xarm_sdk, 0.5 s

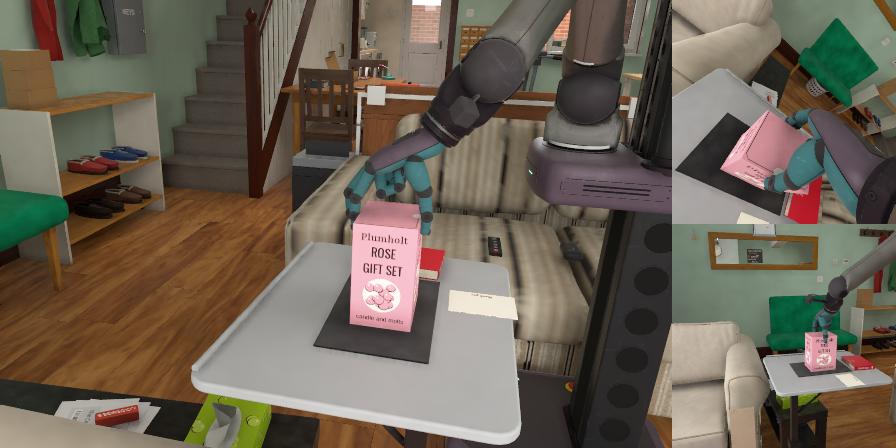R 382 462 452, 0 0 -100, 100 -1 0, 80, tips 15 -1 124, 24 93 125, 7 94 125, -10 42 56, -22 42 51. Camera 299 1162 698, 21 -92 -34, -97 -23 2
arm.set_servo_cartesian([382.0, 462.4, 451.9, 179.9, 0.2, 89.5])
arm.set_gripper_position(706)
arm.move_thumb(14.7, -1.2, 124.4)
arm.move_index(23.9, 93.3, 125.0)
arm.move_middle(6.6, 93.8, 125.2)
arm.move_ring(-10.5, 42.4, 55.9)
arm.move_little(-21.9, 41.6, 50.8)

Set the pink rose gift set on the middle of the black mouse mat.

arm.set_servo_cartesian([381.7, 462.3, 451.2, 180.0, 0.2, 89.5])
arm.set_gripper_position(850)
arm.move_thumb(14.9, -13.5, 122.7)
arm.move_index(23.9, 104.2, 124.9)
arm.move_middle(6.6, 106.4, 125.2)
arm.move_ring(-9.9, 39.8, 60.5)
arm.move_little(-21.0, 39.0, 54.9)
